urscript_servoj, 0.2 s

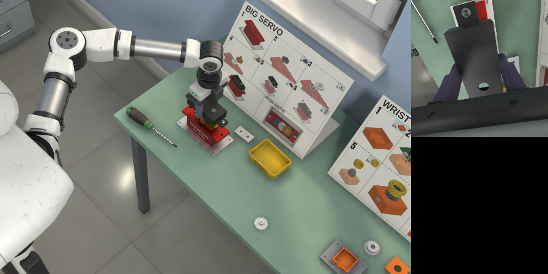R joints -40 98 96 92 82 84 -137, 792 -52 140, 1 0 -100, 100 -7 1, 53. Torso joints 586. Camera 7 -647 1494, 43 33 -84, 66 -75 5
servoj([-0.7027, 1.7181, 1.6692, 1.6017, 1.4344, 1.4602, -2.3844])
rq_move(131)
set_torso([0.586])

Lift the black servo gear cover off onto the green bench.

servoj([-0.7048, 1.7189, 1.6685, 1.6137, 1.4348, 1.4592, -2.3855])
rq_move(154)
